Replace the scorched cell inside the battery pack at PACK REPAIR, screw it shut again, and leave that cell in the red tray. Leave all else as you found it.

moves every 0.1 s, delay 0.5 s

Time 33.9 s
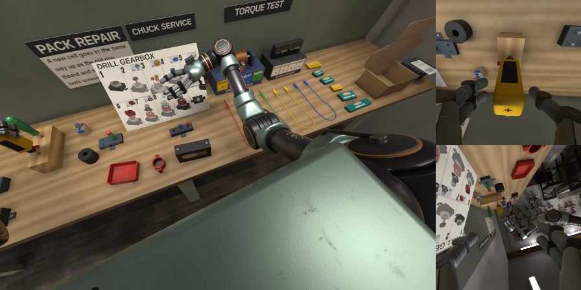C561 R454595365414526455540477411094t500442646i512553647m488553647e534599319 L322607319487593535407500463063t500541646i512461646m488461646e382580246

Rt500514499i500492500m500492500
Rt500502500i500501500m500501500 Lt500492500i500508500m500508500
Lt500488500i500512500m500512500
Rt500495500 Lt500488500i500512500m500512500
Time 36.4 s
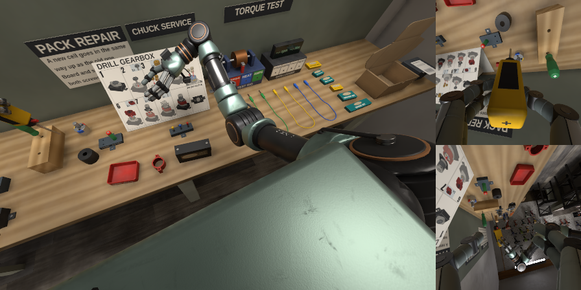C561 R441590357423542452546484413078t500452646i512547647m488547647e521593319 L346581327513583554401516499036t500527645i512474646m488474646e381577246

L553501512514522492500
L553501512513522492500
L553502513513522492500
L552502513513522492500
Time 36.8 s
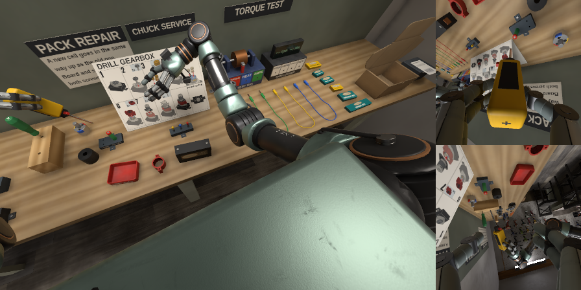C561 R441590357423542452546484413078t500452646i512547647m488547647e521593319 L368580332540570559409524534036t500527645i512474646m488474646e384583244

L546502511511519493500
L539501509510515494500
L525501505506510496500
L512500501503505498500
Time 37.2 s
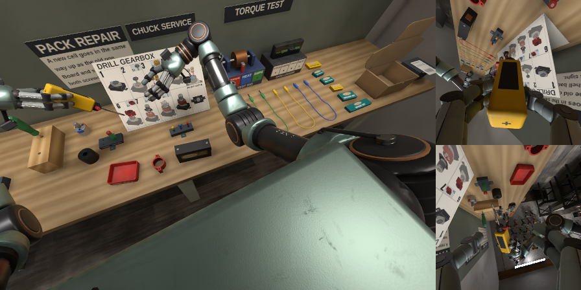C561 R441590357423542452546484413078t500452646i512547647m488547647e521593319 L391580338566552554428524565036t500527645i512474646m488474646e390589248

hold
hold
hold
hold
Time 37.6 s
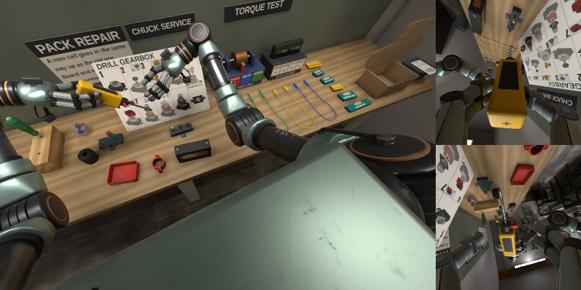C561 R441590357423542452546484413078t500452646i512547647m488547647e520593319 L409582342582538542449518584036t500527645i512474646m488474646e399592255

L500498499
L500498498
hold
hold
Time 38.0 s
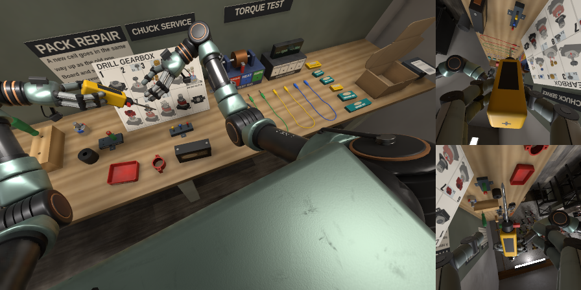C561 R441590357423542452546484413078t500452646i512547647m488547647e521593319 L410582342584537540451517586036t500527645i512474646m488474646e401592257

hold
B498499500
B490495499
B478490498
B467485498
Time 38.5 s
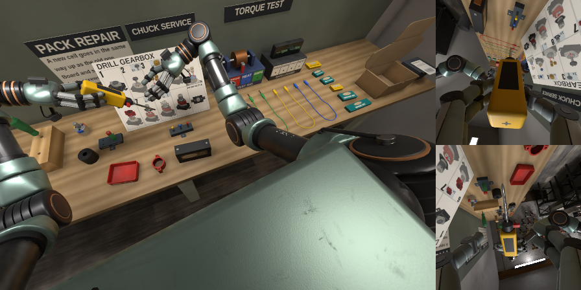C561 R441590357423542452546484413078t500452646i512547647m488547647e521593319 L410582342584537541451517586036t500527645i512474646m488474646e400592256

B457480497
B450476496
B444474496
B442473496
B441472495
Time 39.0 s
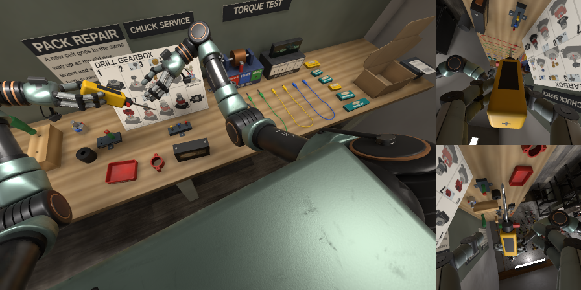C561 R442590357423542452546484413078t500452646i512547647m488547647e523593317 L410583342584536540451518585036t500527645i512474646m488474646e402592255

Lt500474490 B442472495
B445474496
B452478496
B460482497
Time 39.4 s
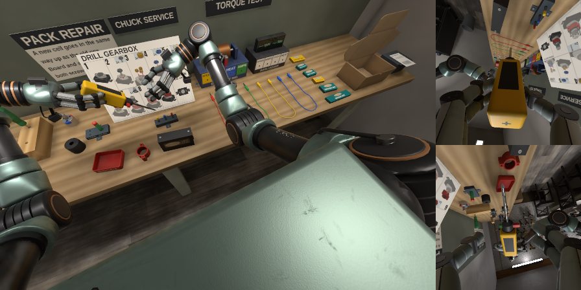C561 R441589357423542452546484413078t500452646i512547647m488547647e521593319 L410582342584537540451517586036t500527645i512474646m488474646e400592256

B469486498
B480491499
B492496499
hold
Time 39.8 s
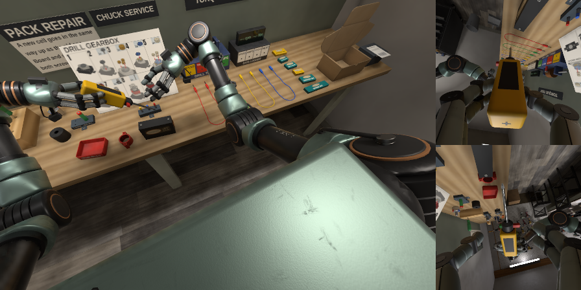C561 R441590357423542452546484413078t500452646i512547647m488547647e520593319 L410582342584537541451517586036t500527645i512474646m488474646e400592257

hold
hold
hold
hold
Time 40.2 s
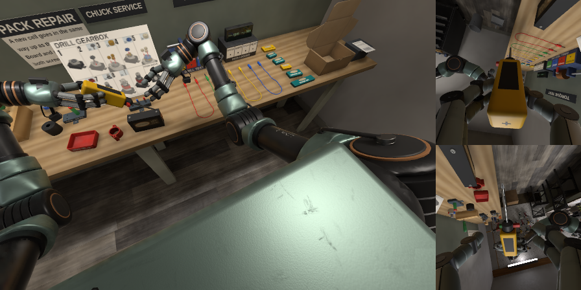C561 R441590358423542452546484413078t500452646i512547647m488547647e519593320 L409582343584537541451517585036t500527645i512474646m488474646e399592258

hold
hold
hold
hold
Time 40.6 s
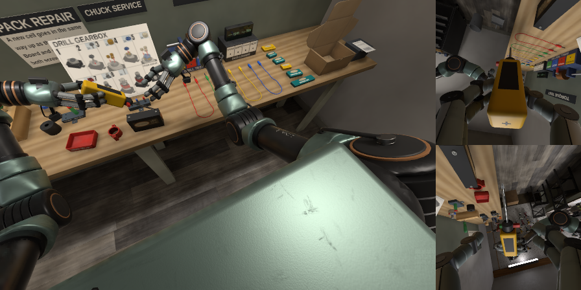C561 R441590357423542452546484413078t500452646i512547647m488547647e521593318 L410582342584537540451518585036t500527645i512474646m488474646e401592256

hold
R491504491501500501500
R480510484501500503500
R474513481
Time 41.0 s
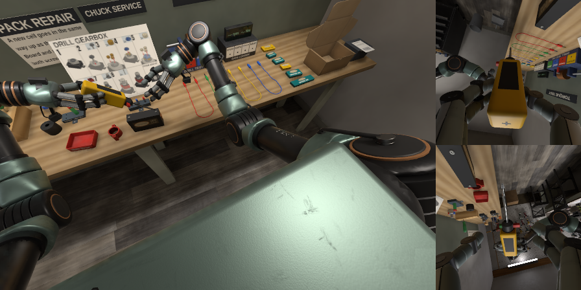C561 R441590357423542452546484413078t500452646i512547647m488547647e520593319 L410582342584537541451517585036t500527645i512474646m488474646e400592257

R475512483
R479510486
R485507490
R491504498
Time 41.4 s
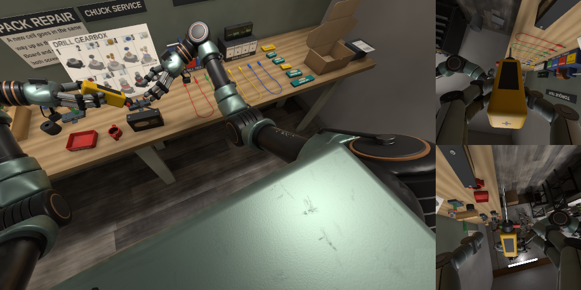C561 R440590356423542452546485413078t500452646i512547647m488547647e520593318 L410582342584537540451517585036t500527645i512474646m488474646e400592256

R495502505
R496500509
R496500509
R496500509
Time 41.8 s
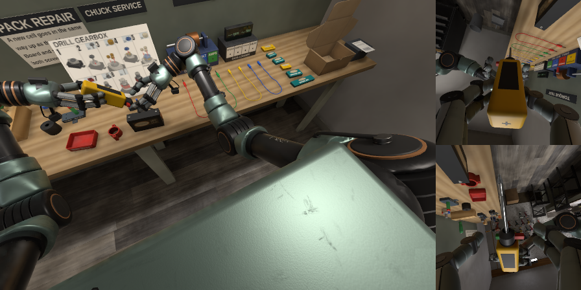C561 R429596350422540452547486413078t500452646i512547647m488547647e514595312 L410582342584537541451517585036t500527645i512474646m488474646e401592256

R496500508
R498499505m500494500
R500499501
hold
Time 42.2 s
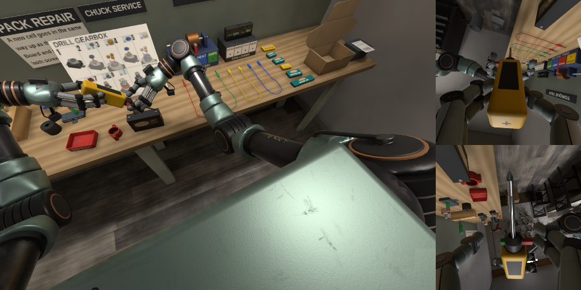C561 R425598351422540452547486413078t500452646i512547647m488547647e512593313 L410582342584537541451517585036t500527645i512474646m488474646e400592256

Rm500494500
R503498498t500503499i500496498m500498500 L501498500499500501500
R513493496t500509493i500489489m500499500 L498498508495498509500
R524489495500500501500t500510489i500491491 L494498518490496518500
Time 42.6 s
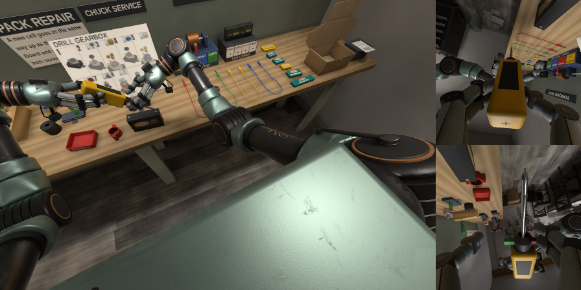C561 R423598355422540452547486413080t500452646i512547647m488551647e511589316 L410582342584537541451517585036t500527645i512474646m488474646e400592256

R530487497t500506492m500501500 L492497525487494525500
R530487501500500500500t500503495i500501500m500499500 L491497528486493528500
R530487506t500504502i500497500m500493500 L490497529485492529500
R528489510501501499500t500498502i500499498m500496500 L490497527486492528500
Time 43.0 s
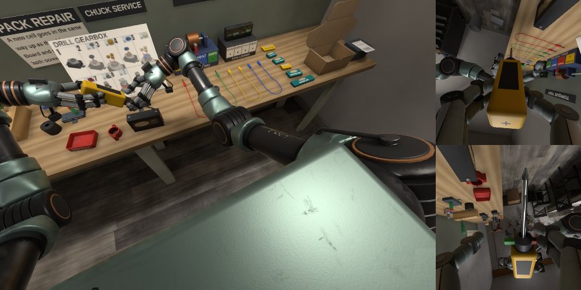C561 R423598355422540452547486413080t500452646i512547647m488551646e511589316 L410582342583537541450517585036t500527645i512474646m488474646e400592257

R520503513504504495500t500500499m500489492 L492497522488493524500
R509518514508507491500t500503500i500497499m500495500 L494497517491495519500
R498532515511509488500t500514496i500490497m500488500 L496498508495497511500
R491542516514511486500t500500498i500501499m500496493 L498498501
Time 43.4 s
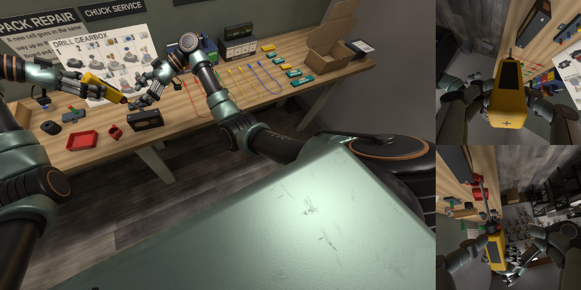C561 R434594354422540453546487412064t500462636i512537638m488550646e517594315 L405583352563568538439513578036t500527645i512474646m488474646e404580269

R489546516516511484500t500501501i500498499m500494497
R489544515516510483500t500490503i500506501m500504497
R492537513514508485500t500497501i500502500m500503500
R495529510512506489500t500505498i500497499m500496498
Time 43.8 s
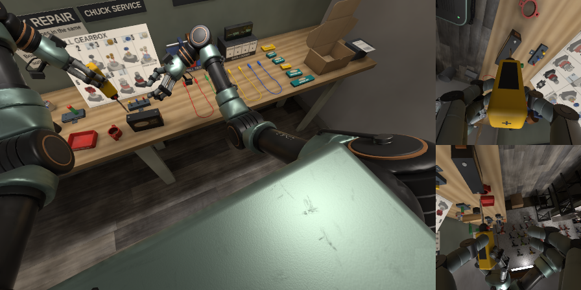C561 R442595360422548459540489409057t500463637i512535636m488540643e521595317 L400583362532591527429504570036t500527645i512474646m488474646e412564280

R499515506508503493500t500500498i500501500m500501500
R500505501t500498498i500503501m500500496
Ri500504501
hold
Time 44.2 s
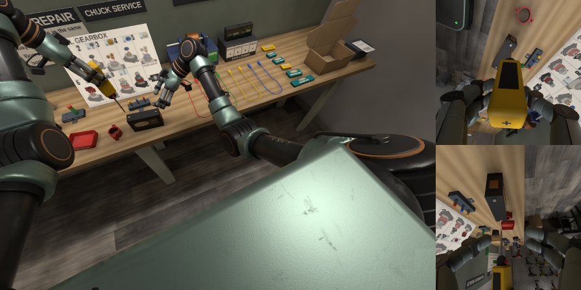C561 R439612367429568480527500404049t500467636i512532635m488534640e516597311 L400583363528592526428502569036t500527645i512474646m488474646e414562281

hold
hold
R501498498
hold
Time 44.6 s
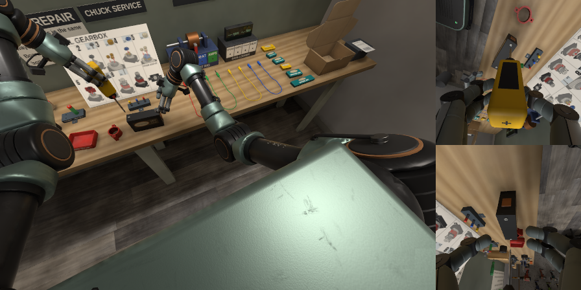C561 R437623371439579495521510403052t500466635i512533635m488535639e512598308 L400583363528592527428502569036t500527645i512474646m488474646e414562281

R501498498
hold
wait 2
R498514499
R495529499 Lt500475491m500522492
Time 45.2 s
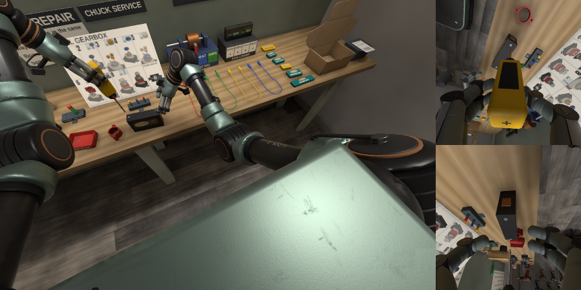C561 R436623371439579495521510403056t500463634i512536636m488536636e512598308 L400583363528592527428502569036t500527645i512474646m488474646e413562281

R491534498
R488528498
R486523498
R485520497
R487516498
R490512498
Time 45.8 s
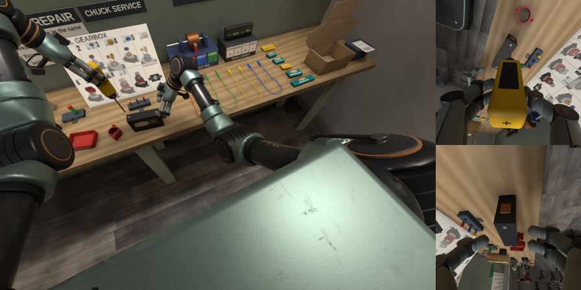C561 R435631371439579495521510403056t500463634i512536636m488536636e512598307 L400583363528592527428502569036t500527645i512474646m488474646e413562281

R495506498
hold
hold
hold
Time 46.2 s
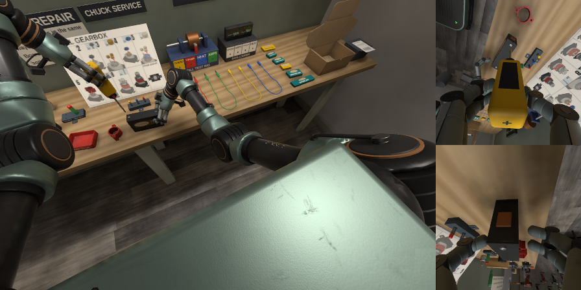C561 R429640371439579495521510403056t500463634i512536636m488536636e510597307 L400583363528592527428502569036t500527645i512474646m488474646e413562281

Rt500502498i500496495m500496495
R501499499t500506495i500495495m500495495
Rt500505495
Rt500503497i500496498m500496498
Rt500497503i500497499m500496499
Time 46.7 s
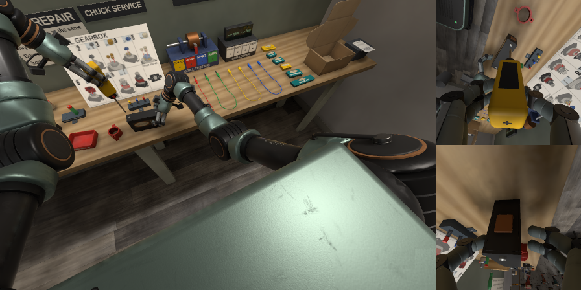C561 R426644371439579495521510403056t500463634i512536636m488536636e509595308 L400583363528592527428502569036t500527645i512474646m488474646e413562281

R502498498t500496504i500495500m500495500
Ri500495500m500495500
Ri500495500m500495500
Ri500495500m500495500
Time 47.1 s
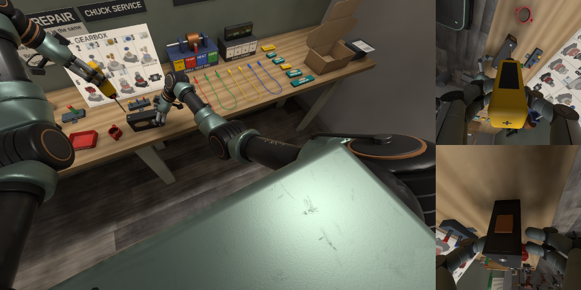C561 R426644371439579495521510403047t500468630i512531631m488531631e509595308 L400583363528592527428502569036t500527645i512474646m488474646e414562281

Ri500495500m500495500
Rt500502499i500499500m500499500
Rt500507496i500498499m500498499
Rt500512494i500495497m500495497
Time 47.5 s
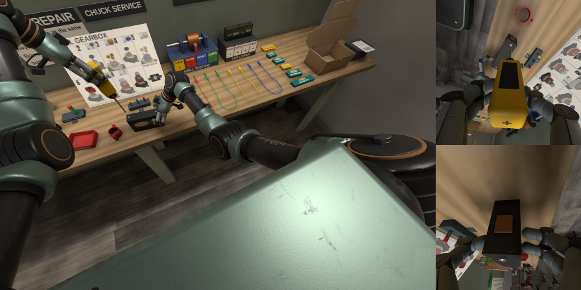C561 R426644371439579495521510403045t500464634i512526631m488526631e509595308 L400583363528592527428502569036t500527645i512474646m488474646e413562281

Rt500515493i500491496m500491496
Ri500490495m500490495
R502498499t500513494i500490496 L502500498
R502499499m500489496 L503502499
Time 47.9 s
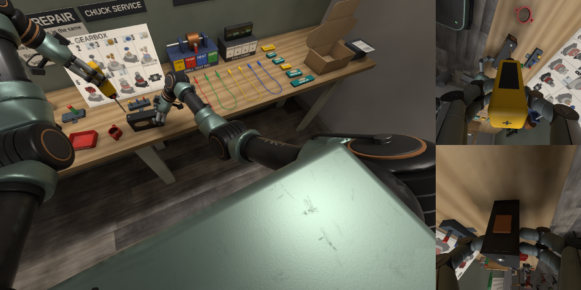C561 R426644371439579495521510403042t500464634i512522631m488522631e509595308 L400583363528592527428502569036t500527645i512474646m488474646e413562281

L503502499
hold
hold
hold
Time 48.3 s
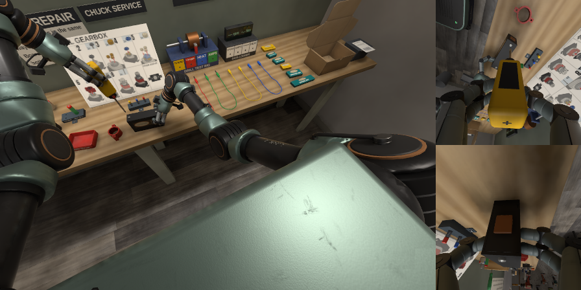C561 R426644371439579495521510403037t500468631i512522630m488522630e509595308 L400583363528592527428502569036t500527645i512474646m488474646e414562281

hold
hold
L503497498
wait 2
R501499499
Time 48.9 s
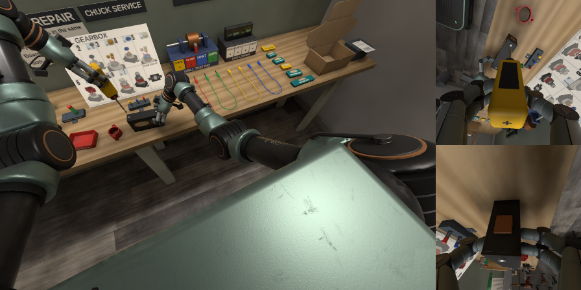C561 R426644371439579495521510403037t500468631i512522630m488522630e509595309 L400585364528592527428502569036t500527645i512474646m488474646e414563281

hold
L502499499
L502505499500500501500
L502510500499500503500
L502513499
L502512499
L501509498
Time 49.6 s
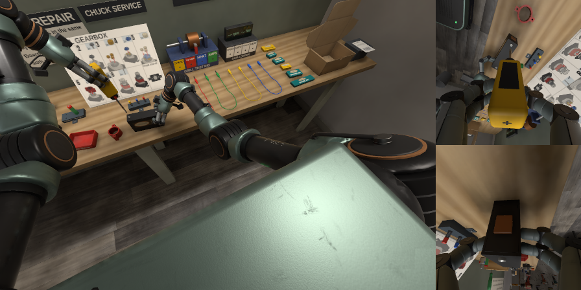C561 R426644371439579495521510403037t500468631i512522630m488522630e509594309 L401584363528592527428502569036t500527645i512474646m488474646e414563281

L500506498
L500505498
L501506498
hold
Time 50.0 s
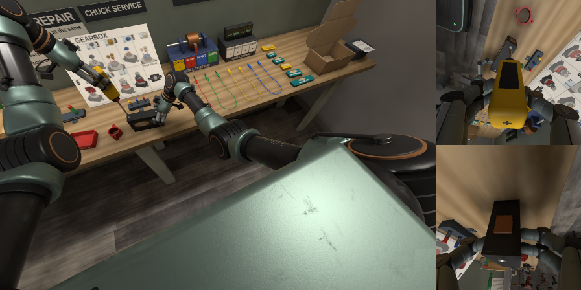C561 R426644371439579495521510403037t500468631i512522630m488522630e509594309 L401589364526593526428501569036t500527645i512474646m488474646e415565281

hold
hold
Rt500512495i500490495m500489495
hold
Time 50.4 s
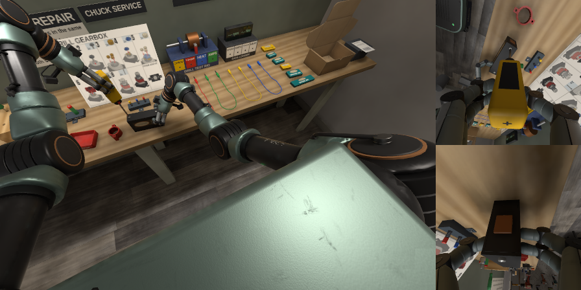C561 R426644371439579495521510403037t500468631i512522630m488522630e508594309 L401591364526593526428500570036t500527645i512474646m488474646e415567281

hold
hold
hold
hold
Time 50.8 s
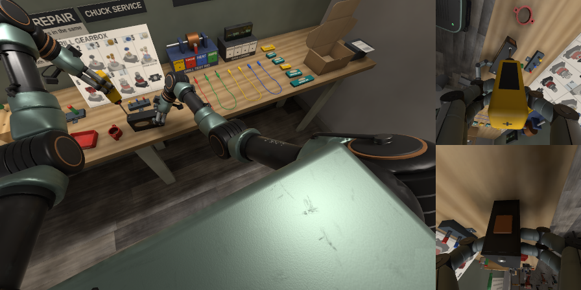C561 R426644371439579495521510403037t500468631i512522630m488522630e508594309 L401591364526593527428500570036t500527645i512474646m488474646e415567281

hold
hold
hold
L501506498
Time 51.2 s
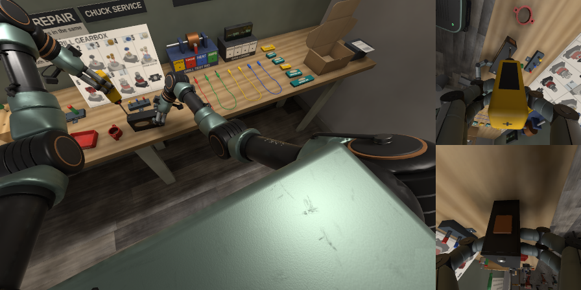C561 R426644371439579495521510403037t500468631i512522630m488522630e508594309 L401591364526593527428500570036t500527645i512474646m488474646e415567281

hold
L500506499
hold
hold
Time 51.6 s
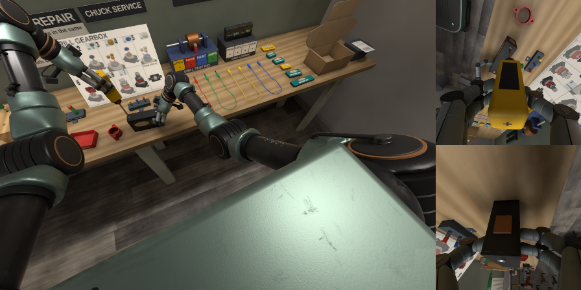C561 R426644371439579495521510403037t500468631i512522630m488522630e508594309 L401591364526593527428500570036t500527645i512474646m488474646e415567281

L501506498
hold
L501506498
hold
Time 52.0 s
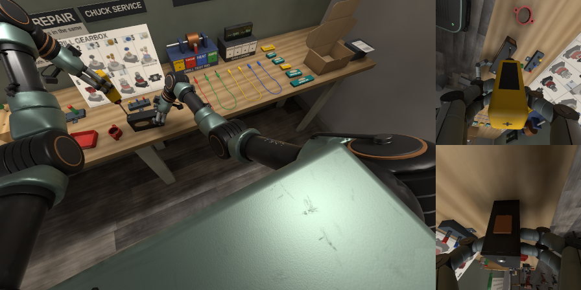C561 R426644371439579495521510403037t500468631i512522630m488522630e508594309 L401591364526593527428500570036t500527645i512474646m488474646e415567281

hold
hold
L501506499
hold
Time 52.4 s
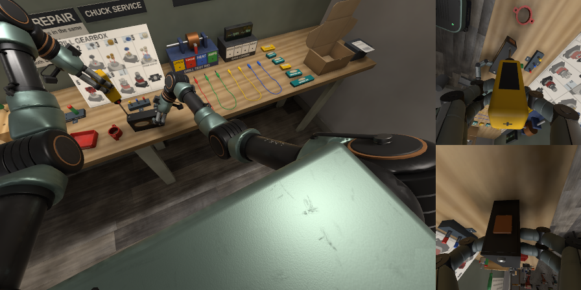C561 R426644371439579495521510403037t500468631i512522630m488522630e508594309 L401591364526593527428500570036t500527645i512474646m488474645e415567281

L501506498
L501505498
Rt500512496
hold
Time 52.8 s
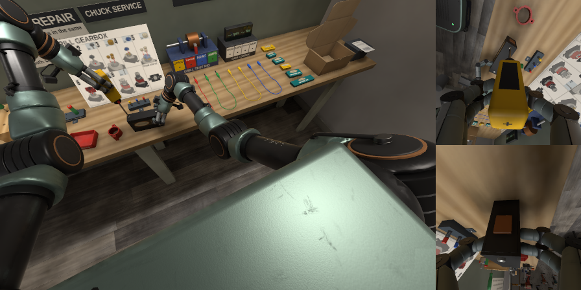C561 R426644371439579495521510403037t500468631i512522630m488522630e508594309 L401591364526593527428500570036t500527645i512474646m488474645e415567281

hold
hold
L501506498
hold
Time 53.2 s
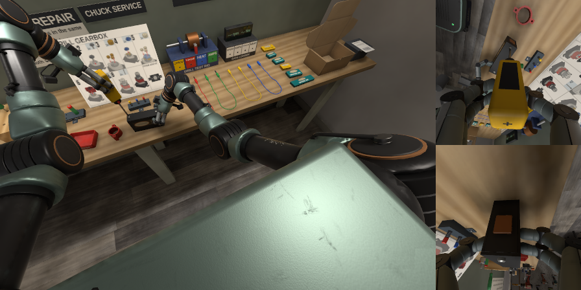C561 R426644371439579495521510403037t500468631i512522630m488522630e508594309 L401591364526593526428500570036t500527645i512474646m488474646e415567281

hold
hold
hold
hold
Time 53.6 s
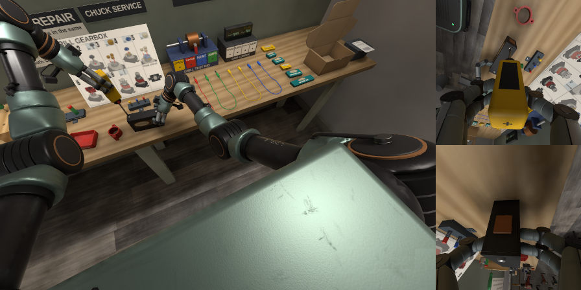C561 R426644371439579495521510403037t500468631i512522630m488522630e508594309 L401591364526593526428500570036t500527645i512474646m488474646e415567281

L501502499
L501498499
L501495499
L501492498
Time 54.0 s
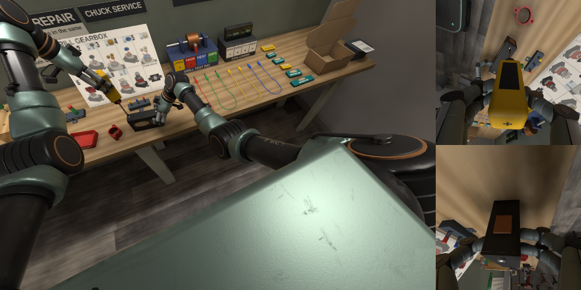C561 R426644371439579495521510403037t500468631i512522630m488522630e508594309 L401591364526593527428500570036t500527645i512474646m488474646e415567281

L501488498
L505486499
L522486504500502500500
L540487510500504500500
